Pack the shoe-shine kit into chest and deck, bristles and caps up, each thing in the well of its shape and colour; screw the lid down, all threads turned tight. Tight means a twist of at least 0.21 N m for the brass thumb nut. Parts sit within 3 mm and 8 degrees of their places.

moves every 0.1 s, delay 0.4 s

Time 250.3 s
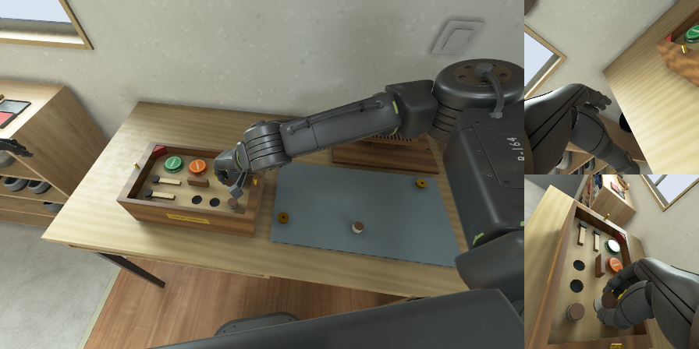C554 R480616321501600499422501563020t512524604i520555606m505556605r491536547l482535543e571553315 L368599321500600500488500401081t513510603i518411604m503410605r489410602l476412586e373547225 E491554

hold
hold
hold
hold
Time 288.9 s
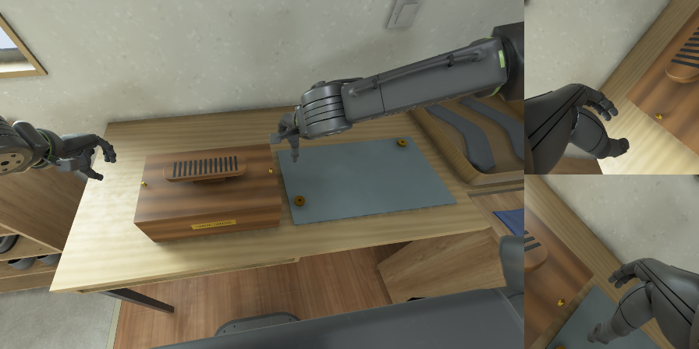C554 R522601341501600501477499597068t512499605i520579606m505580605r492534556l482533550e596528301 L420600324500600500491500400037t513485604i520436605m505435605r492466555l482467550e375542240 E491554

R573498513500496500500 L576500503500499499500
R573498513500496499500 L576500503500499499500e552491563
R573498513500496499500 L576500503e557490559
R573498512500496500500 L575500503500499499500e561491554
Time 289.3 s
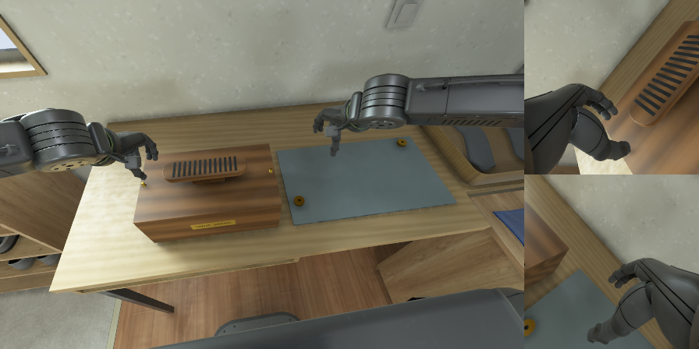C554 R544600345500600501472499596068t512499605i520579606m505580605r492534556l482533550e615537285 L443601325499600500491500400041t513487605i520435606m505434605r492466556l482467550e381537258 E491554

R572499512500496500500 L575501502e563499549
R571498512500496500500 L575502502501499500500e566507545
R569498512500496499500 L574505502501499500500e566512539
R566498511500496499500 L573511503e570516534
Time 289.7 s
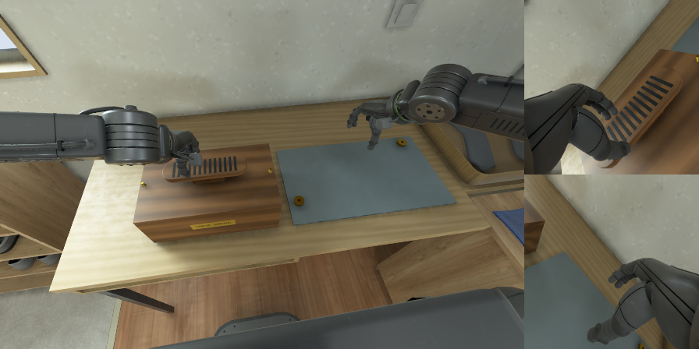C554 R569600349500600500467500595068t512499605i520579606m505580605r492534556l482533550e625544268 L469601327500600500493500400041t513487604i520435606m505434605r492466556l482467550e401534282 E491554

R556498509501496499500 L571519502500499499500e570521528
R543498506501497500500 L568527502e567523522
R527498503 L562537502
L556545502
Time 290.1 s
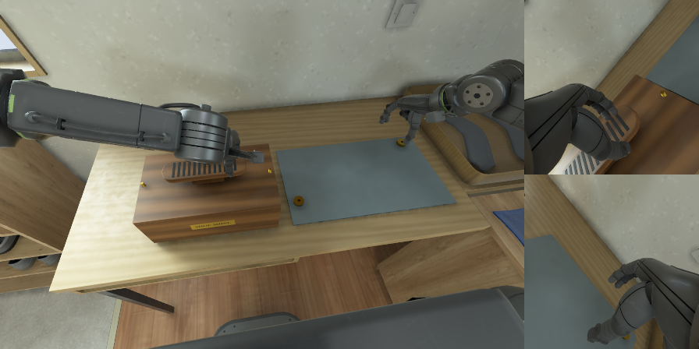C554 R588600353499600500464500593068t512499605i520579606m505580605r492534556l482533550e627547263 L489602328499600500494500400041t513487604i520435606m505434605r492466556l482467550e415535292 E491554

L548553502e551553505
L540559501e540569498
L532563501501499499500e530582490
L525564500e524582483
